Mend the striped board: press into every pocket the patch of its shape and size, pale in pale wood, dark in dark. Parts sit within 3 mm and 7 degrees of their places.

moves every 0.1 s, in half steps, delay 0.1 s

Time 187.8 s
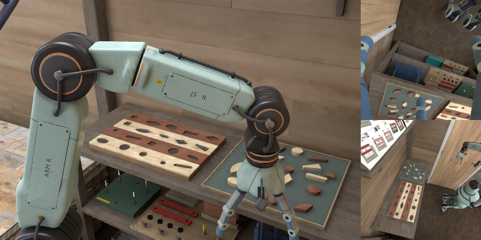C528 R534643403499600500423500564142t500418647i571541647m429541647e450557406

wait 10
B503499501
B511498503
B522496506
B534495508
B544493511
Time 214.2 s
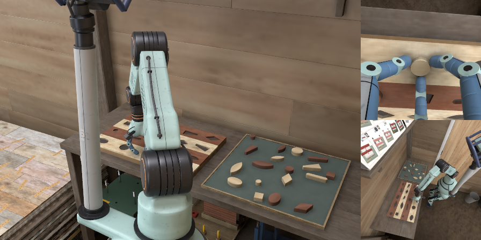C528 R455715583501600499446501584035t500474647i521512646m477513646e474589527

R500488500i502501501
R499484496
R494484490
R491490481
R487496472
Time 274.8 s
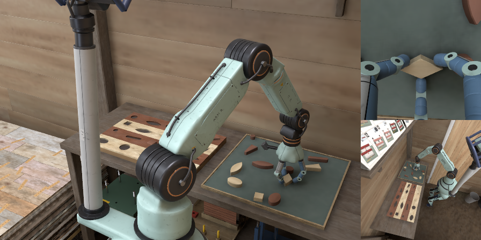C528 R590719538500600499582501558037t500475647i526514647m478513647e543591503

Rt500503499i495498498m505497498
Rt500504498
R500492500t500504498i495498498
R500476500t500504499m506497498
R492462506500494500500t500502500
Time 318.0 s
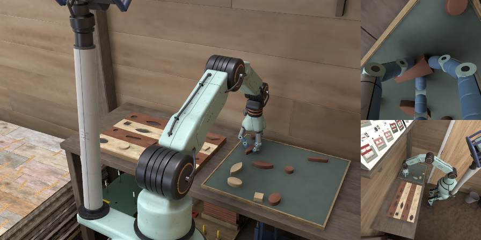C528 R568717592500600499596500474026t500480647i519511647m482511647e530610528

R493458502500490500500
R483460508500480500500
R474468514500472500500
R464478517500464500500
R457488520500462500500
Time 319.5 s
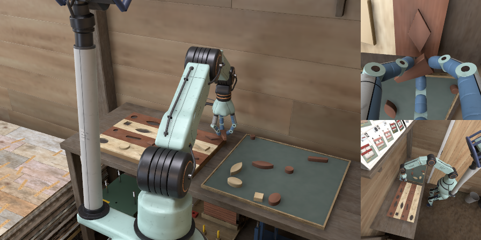C528 R536707607500600499579500562026t500480647i519511647m482511647e513605533

R453500523500462500500
R451500522500462500500
R450500524500462500500
R450500524500462500500
R453500523502462501500
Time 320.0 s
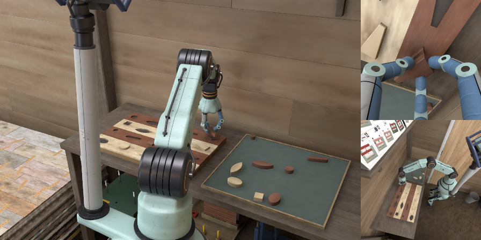C528 R522707613501600499552500585026t500480647i519511647m482511647e506608537

R453500523502462501500
R450500524500462500500
R450500524500462500500
R452500524500462500500
R453500523500462500500
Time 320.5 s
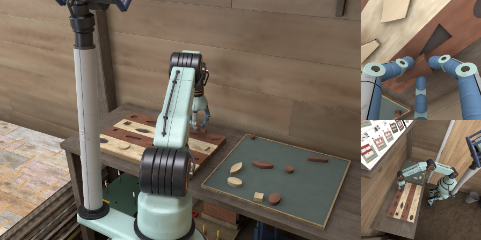C528 R509707620501600500519500598026t500480647i519511647m482511647e500612540

R453502523500464500500
R460500518500466500500
R474500512500472500500
R488500507499484502500
hold
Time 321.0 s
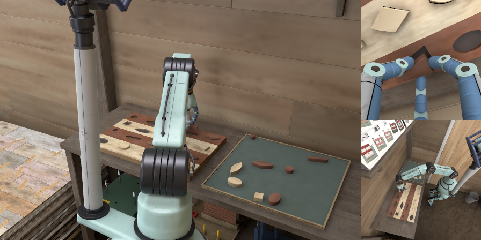C528 R501707624501600499492501600026t500480647i519511647m482511647e495616542

R500500500500500500500
hold
R500502500
R500514500
R501524498500502500500
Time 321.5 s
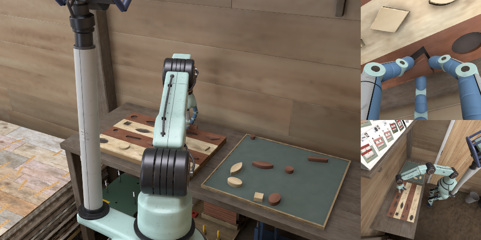C528 R501709624501600499491501600026t500480647i519511647m482511647e495617542

R501526498
R500522500
R500518500
R500514500
R500512500
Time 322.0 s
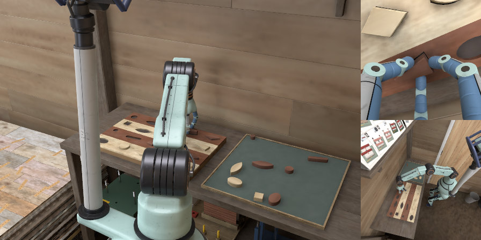C528 R501714624501600499492501600026t500480647i519511647m482511647e495619543

R500508500
R500504500
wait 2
Rt500502499i497498499m503497499
Rt500501500i499499500m501499500
Rt500499500i501501500m499501500
Rt500497500i503502500m497502500
Rt500495500i504503500m496503500
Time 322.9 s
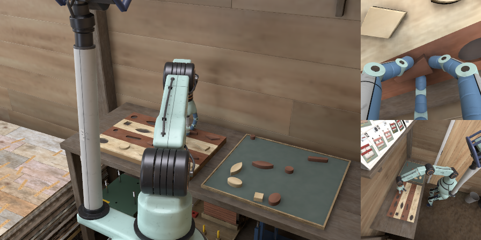C528 R501715624501600499492501600028t500478647i519511647m481511647e495620543

Ri503502500
Rm498501500
hold
hold
R500492500
R500484500
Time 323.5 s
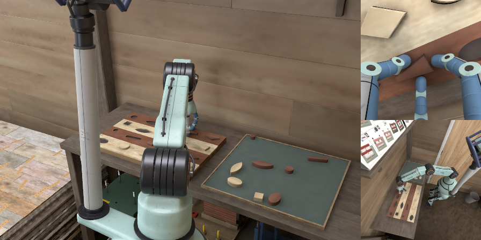C528 R501715624501600499492501600036t500474647i523513647m477513647e495620543

R497482495
R493488488
R489494480
R488500476
R491506481
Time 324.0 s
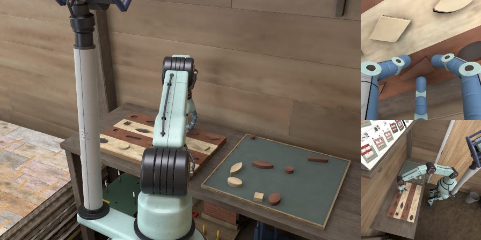C528 R498712619501600500492500600037t500474647i523513647m477513647e494613541

R498510493
R500508500
R500506500
hold
R500506500
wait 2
R505492497t500497500i503501500m496502501
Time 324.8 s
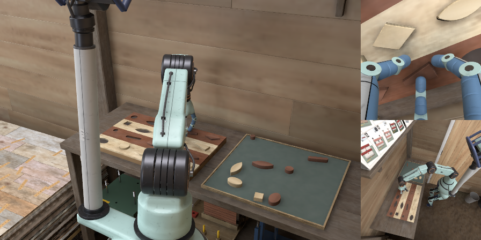C528 R498713619501600500492500600036t500474647i523513647m478513646e494613541

R514478493500496500500m495503501
R535470485500490500500m497502500
R557476474500486500500
R578484465500484500500
R592492456500484500500
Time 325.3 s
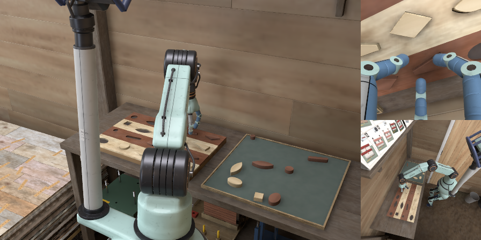C528 R507708615501600500484500599043t500471647i525514647m474515647e500605537

R600496452500484500500
R599498454500484500500
R599500454498484499500
R599500454499484498500
R599500456501484498500
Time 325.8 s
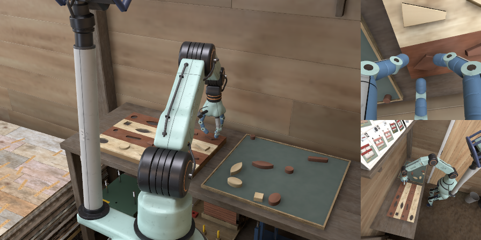C528 R534707602500600500469500595043t500471647i526514647m474515647e513599530

R597500455501484498500
R597500453500484500500
R597500455500484500500
R601500455501484498500
R599500454501484498500
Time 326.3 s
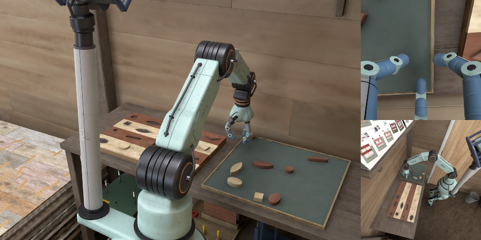C528 R561707590500600501455499589043t500471647i526514647m474515647e526599524

R597500455501484498500
R597500455499486498500
R597500455499486498500
R597500455501484498500
R599500454501484498500
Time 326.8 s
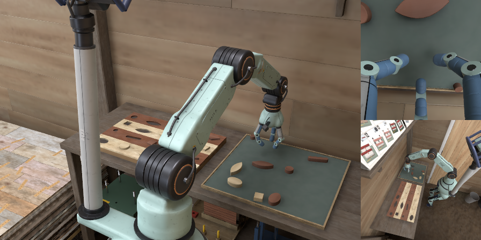C528 R587707578501600502443499582043t500471647i526514647m474515647e539603518

R599500454501484498500
R599502454501484498500
R595500455501484498500
R576500464501486498500
R552500475501488498500
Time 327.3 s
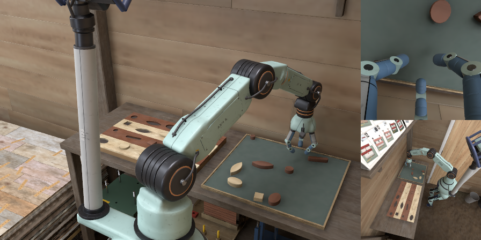C528 R613707566501600502431499572043t500471647i526514647m474515647e552613512

R526500488
hold
hold
R499500502500500500500
hold
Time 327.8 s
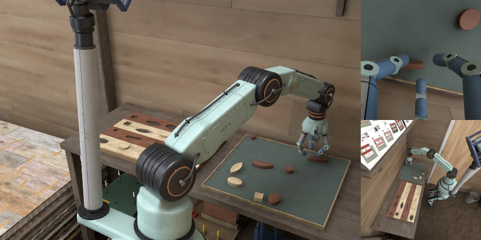C528 R618707563502600503428499569043t500471647i526514647m474515647e553615511

hold
hold
B501496500
B504491500
B505489500
hold
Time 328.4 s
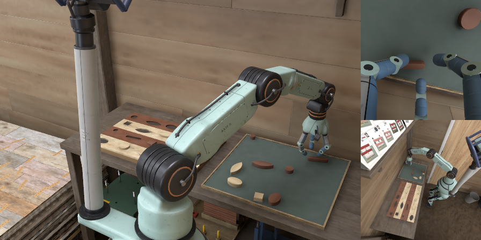C528 R621707563501600503428499569043t500471647i526514647m474515647e556615510

R498500499
hold
hold
hold
hold
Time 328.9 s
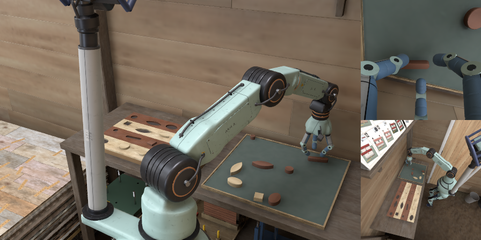C528 R621707563502600503428499569043t500471647i526514647m474515647e557615510

hold
hold
hold
R515502512
R527504524
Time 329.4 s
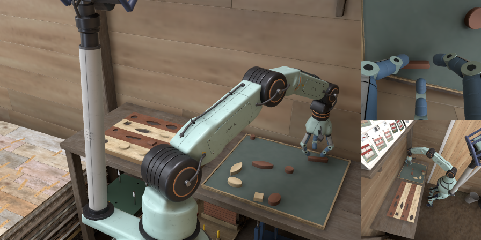C528 R622707563501600503428499569043t500471647i526514647m474515647e557617511

R529506524
R522504518
R512502509
hold
hold
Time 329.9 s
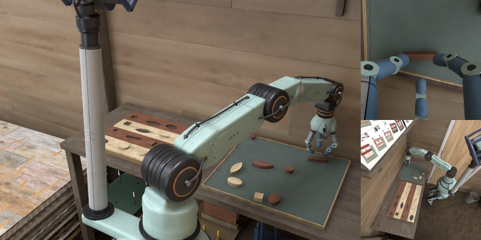C528 R627708568501600503428499569043t500471647i526514647m474515647e560630512

hold
R500524500
R500544500
R502546501
R502536501
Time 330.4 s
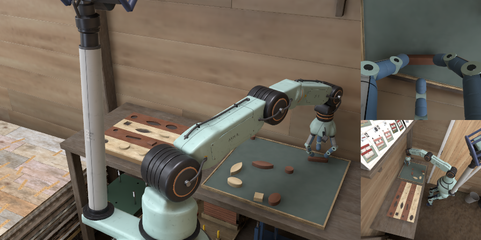C528 R627714568501600503428499569043t500471647i526514647m474515647e561633513

R500524500
R500518500
R500508500
hold
hold
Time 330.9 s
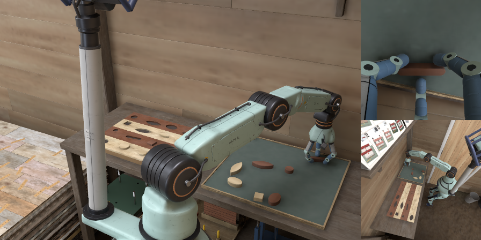C528 R628719568501600503428499569043t500471647i526514647m474515647e561636513

Rt500513500i489494500m510494500
hold
Rt500509500i489494500m511493500
Rt500505499m505497499
Ri498499499m502499499
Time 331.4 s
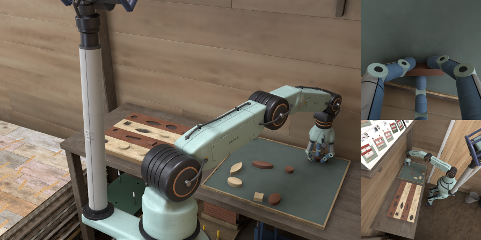C528 R628719568501600503428499569021t500483647i516509647m483510648e561636513

Rt500505498i496498497m505497497
R500492500i496499497
R500476500t500504498i496499498m507496497
R491462502t500503499i497501500m506496498
R476456506
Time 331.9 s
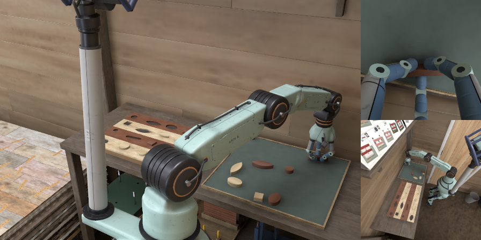C528 R627716568501600503428499569017t500486646i513506645m483510647e560631513

R453460512500502500500
R429470518
R409482523500502500500
R398492527500504500500
R393498527i496502499m506495497
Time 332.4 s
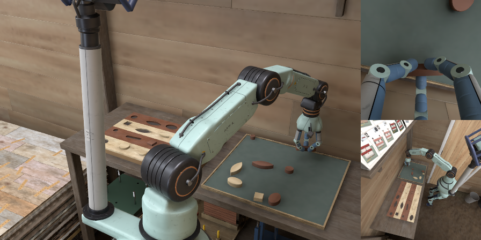C528 R610708572502600503429499571017t500486646i513507646m483510647e549610515

R389500528498502501500
R389500528499504502500
R391500529
R391500527499502502500t500503499i497498498m506496497
R391500527499502502500
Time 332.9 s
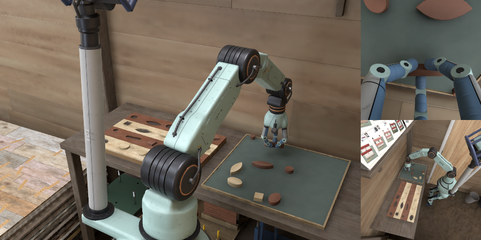C528 R580708580502600503431499573017t500486646i513508646m483510647e534597519

R389500528499504502500
R388500530
R393498527500502500500i497501500
R391500529500502500500
R391500527499504502500
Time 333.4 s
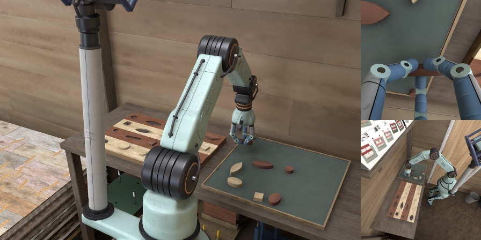C528 R548708588503600503433500575016t500486646i513506646m483510647e520592523

R389500528
R389500528500502500500
R391500527500504500500
R393500527i497502499
R393500527499502502500
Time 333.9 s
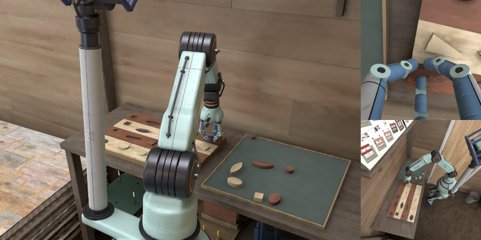C528 R521708595503600502436500577016t500487646i512506646m483510647e506591527

R389500528499502502500
R389500528501504502500
R393500527
R389500526500502500500
R389500528500502500500
